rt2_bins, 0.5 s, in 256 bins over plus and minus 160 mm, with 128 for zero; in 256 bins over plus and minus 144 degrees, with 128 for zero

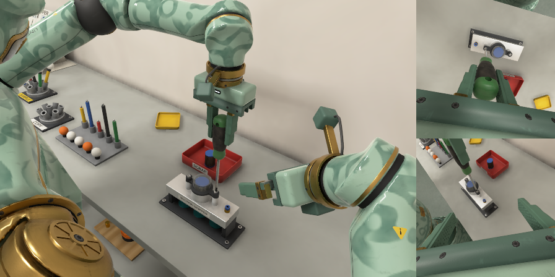R 432 -260 268, 25 71 -66, 94 -33 0, 110. L 447 -105 275, 1 -1 -100, -18 98 -1, 32. Base. Camera 80 -455 614, 57 60 -57, 75 -66 5

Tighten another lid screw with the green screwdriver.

0 128 128 128 128 128 128 0 127 129 134 128 128 163 205 128 128 128
